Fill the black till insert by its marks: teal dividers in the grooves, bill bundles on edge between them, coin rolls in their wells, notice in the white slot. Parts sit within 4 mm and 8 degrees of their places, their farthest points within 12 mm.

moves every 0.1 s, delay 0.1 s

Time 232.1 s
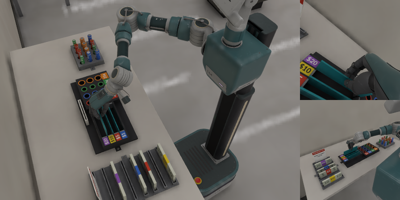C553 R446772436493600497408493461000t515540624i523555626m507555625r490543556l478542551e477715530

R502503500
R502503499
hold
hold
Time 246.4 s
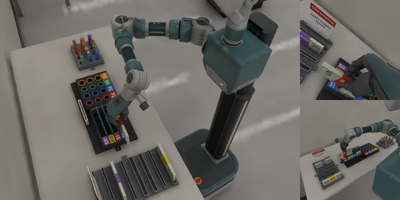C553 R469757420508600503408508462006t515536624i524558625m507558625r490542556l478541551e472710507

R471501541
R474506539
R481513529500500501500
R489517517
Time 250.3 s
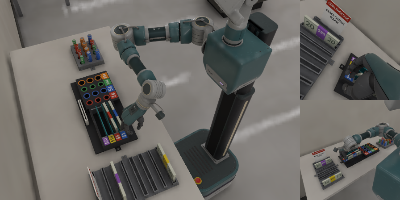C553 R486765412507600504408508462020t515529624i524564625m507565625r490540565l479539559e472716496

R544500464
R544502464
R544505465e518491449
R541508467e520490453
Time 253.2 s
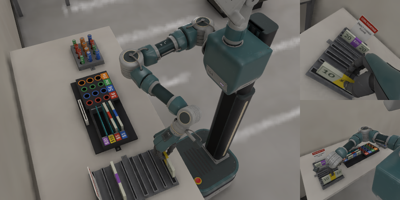C553 R515768388507600504408508462006t515536624i524558625m506558626r490540560l479540554e482714460

R457483532r500501498l500501498
R455490533
R455492534500500500500
R455493533r499501499l500501499
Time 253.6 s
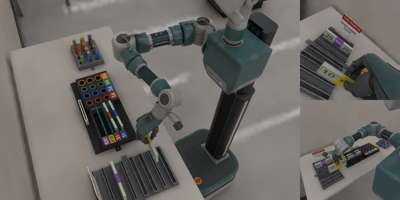C553 R494760403507600503408508462006t515536624i524558625m506558626r491541557l479541552e473709486

R455494533
R455494533
R455494533m499492497r500501499
R455495533
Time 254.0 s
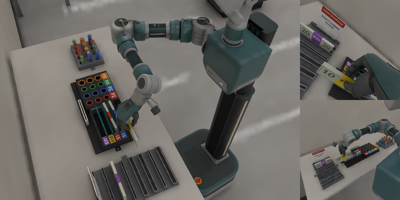C553 R476757417507600503408508462006t515536624i524558625m506558626r490542557l478542551e472708508

R455496533
R454500533
R457505531
R468514524
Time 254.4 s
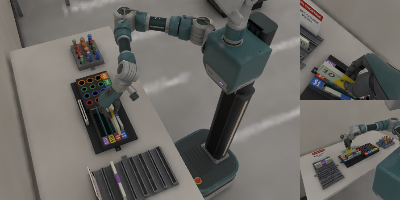C553 R459756430507600503408508462006t515536624i524558625m506557626r490543556l478542551e474708521

R482519514
R493514506
hold
hold
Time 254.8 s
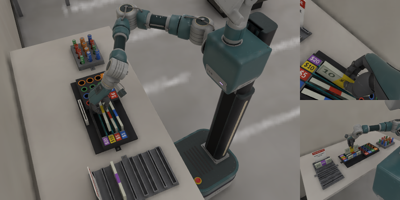C553 R449763437508600503408508462006t515536624i524558625m506557626r490543556l478542551e476711528

hold
R502499498500498503500
R502501497500497505500
R502506497
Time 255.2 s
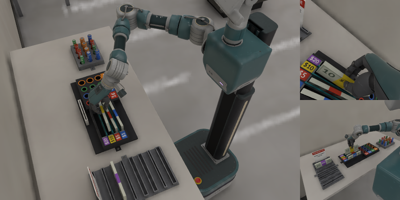C553 R449763437505600503408506460006t515536624i524558625m506557626r490543556l478542551e476711528

R502513499
R501523500
R501530500
R501526500
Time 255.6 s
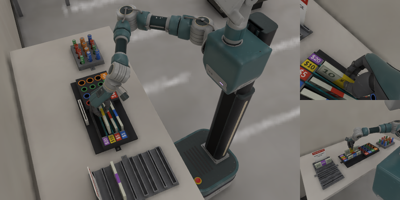C553 R449768436503600504409504460006t515536624i524558625m506557626r490543556l478542551e476713528

R502518500
R502508500
hold
Rt500511497m500492496
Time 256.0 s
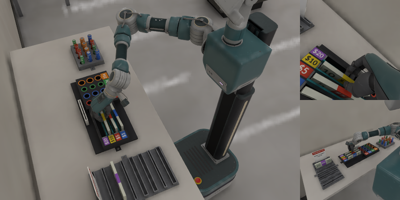C553 R449777436503600503409504460006t515536624i524557625m506557626r490543556l478542551e476717528

hold
Rt500509497i499495498m500494497
R501500499t500503499i500499499m500498499
R501501499t500500499i500501500m499501500
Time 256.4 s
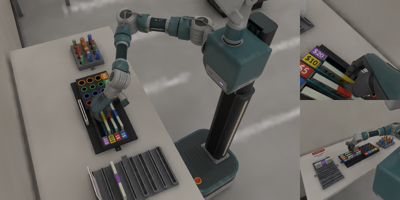C553 R449777436503600503409504460007t515535624i524557625m506557626r490543556l478542551e476717528

Rt500499499i500502500m499502500
R502498500i500503500m500502500
R502487499t500498500i500504500m500503500
R503475495t500495500i500506500m500507500r500499501l500499501
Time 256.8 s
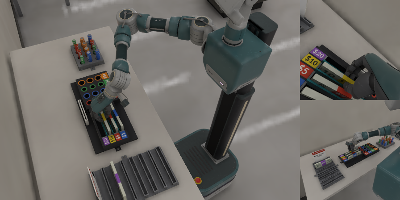C553 R449776436503600504409504460011t515533624i524559625m506559626r490543556l478542551e476716528

R508470480t500495501m500506500r500497503l500498504
R513473463500500499500t500497501r500498506l500499503
R516483450i500501501l501499505
R517493446500501499500r500500503l501499504
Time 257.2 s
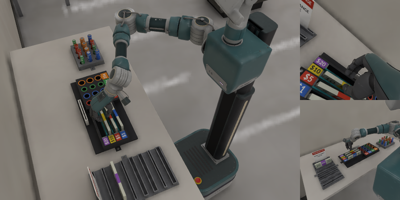C553 R451766429503600503409504460021t514529624i524564625m506565626r490540559l478540554e474713521

R518499445500501499500r500500502l501499504
R518499445m500499500r500500502l500500502
R518499445500500499500r500500502l500500502
R517500444r500500502
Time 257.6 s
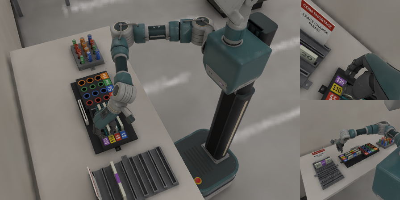C553 R458765406506600504408507461021t514529625i524565626m506565626r490540563l479539559e472713498

R517501444500501500500r500500502
R518502445500501500500
R518505446
R517509449499501499500
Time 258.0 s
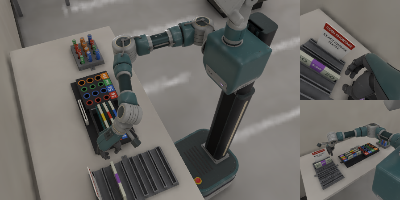C553 R464765383507600504408508461021t514529625i524565626m506565626r490540566l478539560e476713474

R513515461
R508518475
R504513490
R502505497
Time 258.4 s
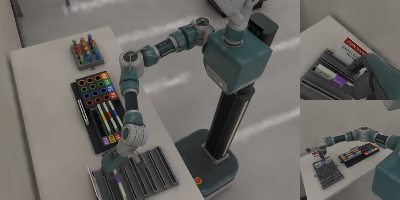C553 R469772365509600504408509462021t514529625i524565626m506564626r490540566l479539560e484717457

hold
R501499501500500500500
R501501501t501504500i500496500m500497500
R501506501t501507500i500494500m500494500
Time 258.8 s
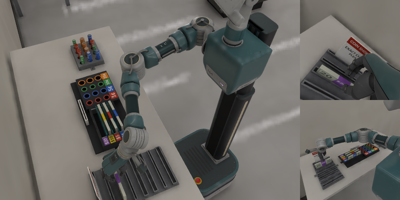C553 R469772365509600503408509462021t515529625i524565626m506564626r490540566l479539560e484717457

R501513501i500493500
R501513501t500506500i500493500m500494500
R502511500t500506500i500493500m500494500
R502506500t500503499i500497499m500499499
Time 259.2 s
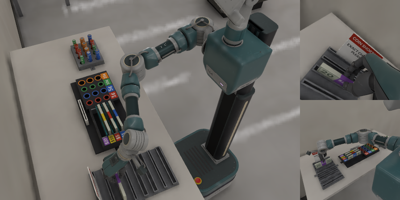C553 R469777365508600503408509462008t515534626i524557627m506557626r490540566l479539560e485719457

R502504500t501508497i499496498m500498498r500500499l500500499
Rt501514495i498495497m500496497r500500497l501500497
Rt502516494i498493497m500494497
Rt502514495i498492497r500500497l501501497
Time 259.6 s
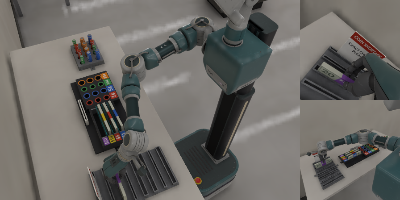C553 R469778365509600503408509462007t515536625i524557626m506557625r490540564l479539558e485720457

R501500500r500500497l501500497
R501497500
R501492500r500500497l500500498
R500481502
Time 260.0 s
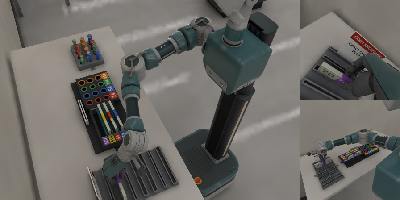C553 R469778365509600504408509462006t515536624i524557626m506557625r490540561l479539555e485720457

R499472506r500501497l500500498
R494469520
R487471536l500501498
R481479548
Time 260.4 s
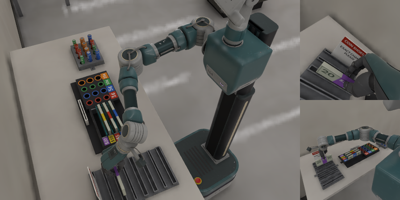C553 R467767371508600503408509462006t515536624i524557626m506557625r490541558l479539553e482715461

R480486552r499501499
R481491552
R481491552r500501499l500501499
R481491552
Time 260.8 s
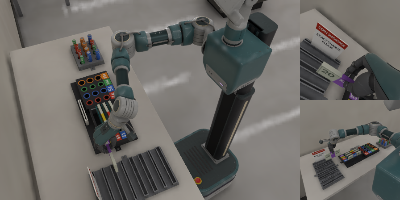C553 R458761395508600503408509462006t515536624i524557626m506557625r490541557l478541552e473710487

R480491552
R480493552r499502499
R480494552
R480497552
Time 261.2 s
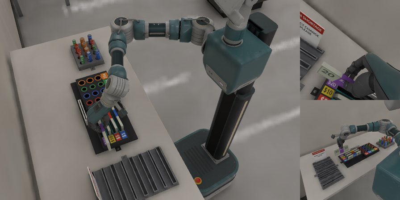C553 R451759414508600503408509462006t515536624i524557626m506557625r490543556l478541551e472709503

R481501549
R486509538
R492514524
R497512511
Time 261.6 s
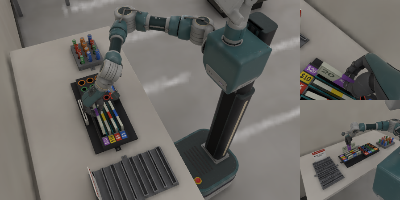C553 R443760433508600503408509462006t515536624i524557626m506557625r489543556l478542551e474710522

hold
hold
R502499499500500501500
hold
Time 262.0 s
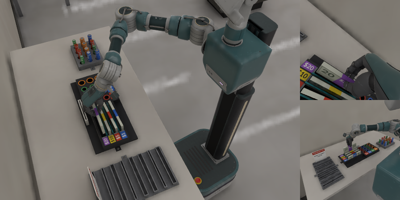C553 R443763434508600503408509462006t515536624i524557626m506557625r489543556l478542551e475711525

hold
R500506499
R499514499499499500500
R500524500
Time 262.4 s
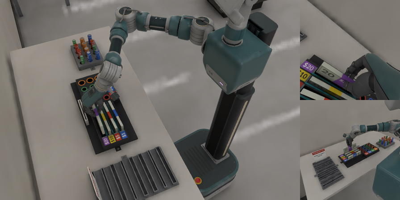C553 R442766434508600503408508461006t515536624i524557626m506557625r489543556l478542551e475712525

R501530501499500500500
R502527500
R502518499
R502507499
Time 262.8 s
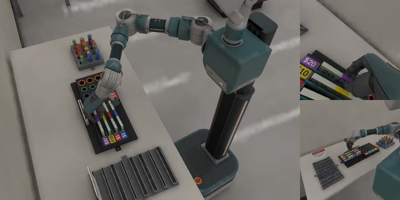C553 R442776434508600502408508462006t515536624i524557626m506557625r489543556l478542551e476717525

R502502500t503514495
hold
hold
R501500500t501507498i499496499m500497499
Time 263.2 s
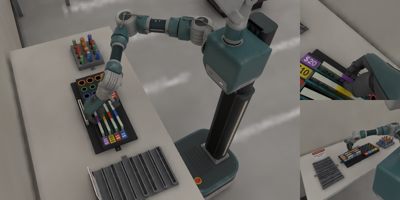C553 R442777434508600502408508462006t516536624i524557626m506557625r489543556l478542551e476717525

Rt499500500i500499500m500499500
R501501499t500499500i500501500m500501500
R501499499t500499500i500502500m500502500
R502488500t500499500i500503500m500503500
R501477503t500498500i500503500m500503500
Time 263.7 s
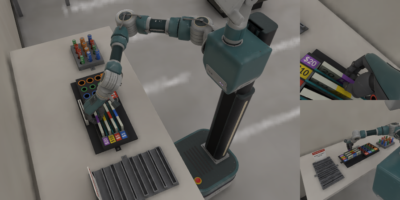C553 R442777434508600502408508462010t515534625i524559626m506559625r489543556l478542551e476717525

R495472518500503501500t500492500i500508500m500508500r500498504l500499503
R489476536500507501500t500493500
R484484548500508501500i500505499r500498507l501498506
R483492551500507501500r500500504
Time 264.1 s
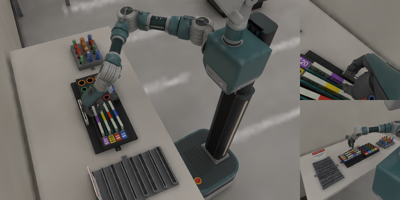C553 R440768441507600502406507466023t515528625i524566626m506566625r490542559l478541553e477713531

R483498551500507501500r500500504l500500503
R483499551500508501500l500500502
R483499551500509501500r500500502
R483499551501509501500r500500502
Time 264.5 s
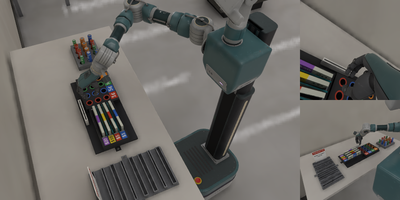C553 R433766463506600500403506476026t515526625i524567625m506567625r490541564l478540558e485712546

R483499551501508501500l501500501
R482499551500508501500r500499501
R482499552500509501500
R483499552500509501500
